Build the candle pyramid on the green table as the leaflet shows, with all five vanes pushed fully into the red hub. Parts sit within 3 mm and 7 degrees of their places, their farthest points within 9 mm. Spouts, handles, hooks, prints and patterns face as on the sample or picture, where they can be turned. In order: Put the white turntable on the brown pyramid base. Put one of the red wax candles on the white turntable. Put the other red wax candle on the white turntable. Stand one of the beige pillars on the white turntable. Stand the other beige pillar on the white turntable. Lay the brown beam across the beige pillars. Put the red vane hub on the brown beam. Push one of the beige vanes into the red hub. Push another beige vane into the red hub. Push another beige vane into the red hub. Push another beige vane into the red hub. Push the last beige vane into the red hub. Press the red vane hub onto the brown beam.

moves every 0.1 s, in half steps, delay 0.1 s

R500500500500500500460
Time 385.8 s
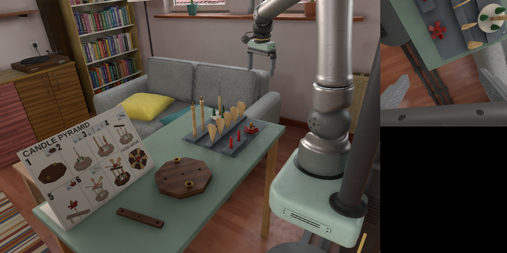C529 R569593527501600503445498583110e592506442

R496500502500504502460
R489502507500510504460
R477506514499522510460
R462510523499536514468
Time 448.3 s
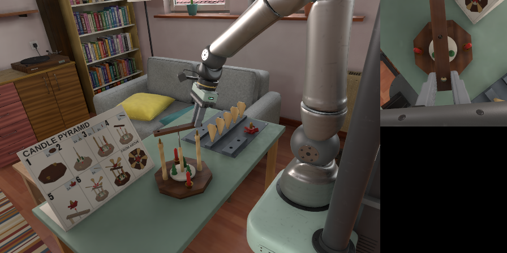C529 R497609447470595491469499595022e570505400

R500520500
R500520500
R500520500
R500526498
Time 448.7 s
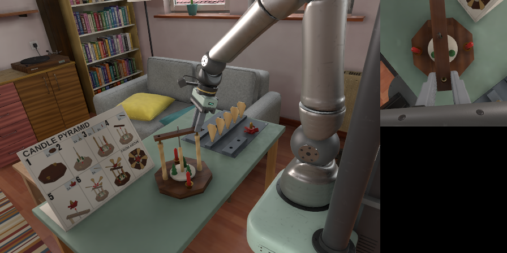C529 R497613447469595491469499595022e567505402

R500530498500500498500
R500528500
R500526500
R500520498
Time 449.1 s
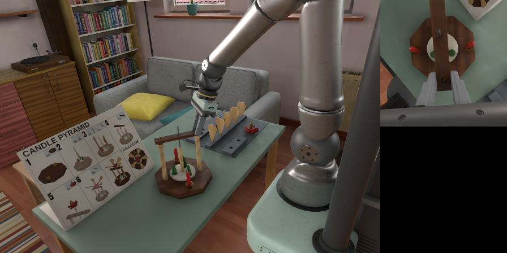C529 R496617447469595491469499595022e565505403

R500518498
R500520498
hold
hold
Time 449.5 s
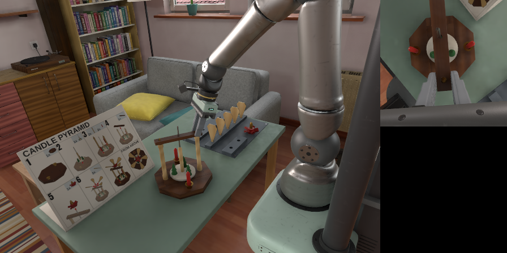C529 R496618447469595491469499595022e565505404

R500510500
R500502500
R500500500
R502500500500500498512
hold
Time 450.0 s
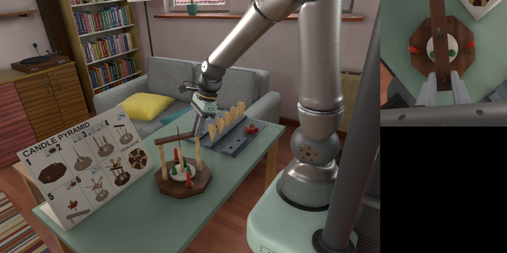C529 R496618447470595491469499595022e565506404

hold
hold
hold
R498492500
R498484500
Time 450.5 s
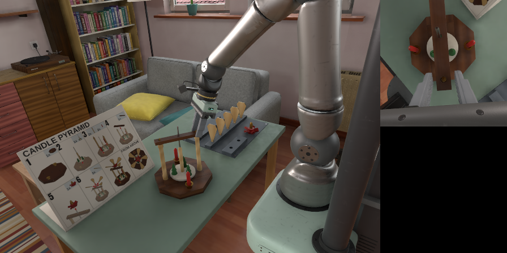C529 R497618448470595491469499595034e565506404

R492476497
R480474494
R457482485
R435492479
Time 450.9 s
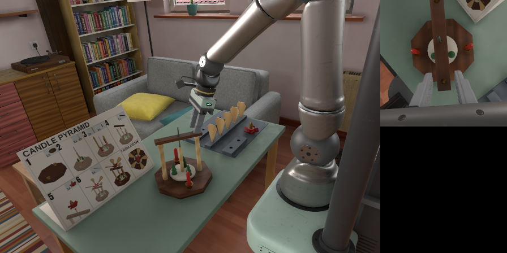C529 R495613447470595491469499595034e567505402

R422500474
R418502471500500500478
R418502471
R420502473
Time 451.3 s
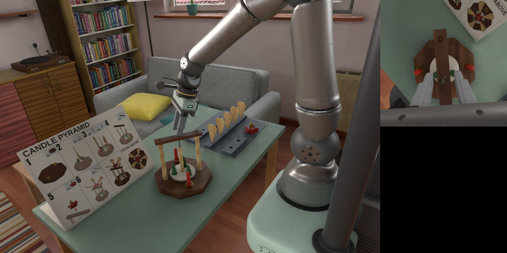C529 R478612442471595491469499595019e559506405

R437508479
R457512485
R479516492
R494520500
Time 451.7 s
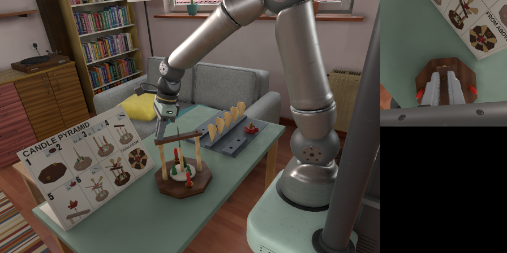C529 R465614437471595491469499595012e550509408

R500522500
R502522500
R500526500
R500528500
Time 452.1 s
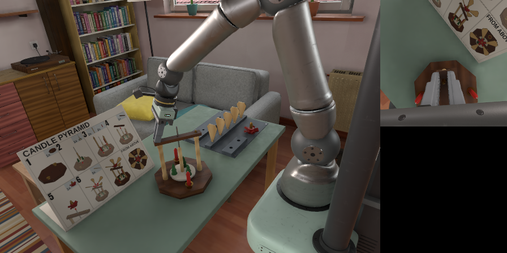C529 R464615437470595491469499595012e548509408

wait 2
R502524498
R502520498
R500510498
R500502500
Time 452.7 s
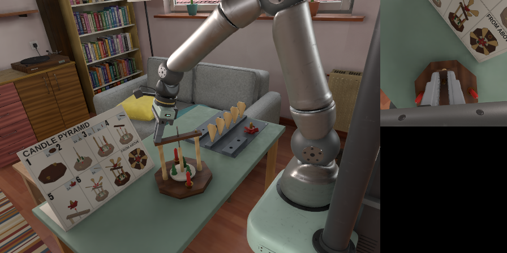C529 R464615437470595491469499595012e548509409

R500496500
R500494500
R500494500
hold
